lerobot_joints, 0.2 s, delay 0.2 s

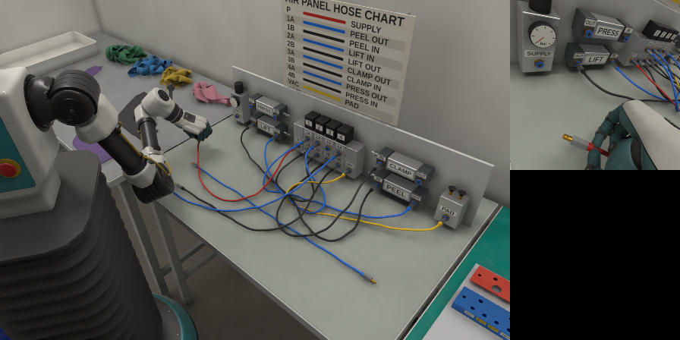R joints 5 18 104 -23 -106 103, 380 -435 47, 21 -7 -97, -28 -96 1, 0, tips 18 37 106, 19 53 108, 7 45 63, -10 43 56, -22 42 51. Torso joints 359. Base. Camera -843 -456 854, 77 -10 -63, -19 -98 -7
{"j1.pos": 4.6, "j2.pos": 17.6, "j3.pos": 104.4, "j4.pos": -22.7, "j5.pos": -105.6, "j6.pos": 103.4, "grip.pos": 0, "thumb_x.pos": 17.8, "thumb_y.pos": 37.0, "thumb_z.pos": 106.2, "index_x.pos": 18.9, "index_y.pos": 53.1, "index_z.pos": 108.2, "middle_x.pos": 6.5, "middle_y.pos": 45.2, "middle_z.pos": 62.5, "ring_x.pos": -9.9, "ring_y.pos": 43.1, "ring_z.pos": 55.6, "little_x.pos": -21.7, "little_y.pos": 42.1, "little_z.pos": 50.8, "t1.pos": 358.6, "forward.pos": 0.0, "left.pos": 0.0, "turn_left.pos": 0.0}

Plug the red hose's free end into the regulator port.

{"j1.pos": 17.8, "j2.pos": 18.9, "j3.pos": 87.1, "j4.pos": -21.9, "j5.pos": -110.5, "j6.pos": 115.8, "grip.pos": 1, "thumb_x.pos": 18.8, "thumb_y.pos": 49.0, "thumb_z.pos": 100.2, "index_x.pos": 21.4, "index_y.pos": 41.3, "index_z.pos": 101.0, "middle_x.pos": 6.5, "middle_y.pos": 45.4, "middle_z.pos": 62.6, "ring_x.pos": -10.3, "ring_y.pos": 42.7, "ring_z.pos": 55.6, "little_x.pos": -21.1, "little_y.pos": 41.3, "little_z.pos": 51.5, "t1.pos": 358.6, "forward.pos": 0.0, "left.pos": -0.2, "turn_left.pos": 0.0}
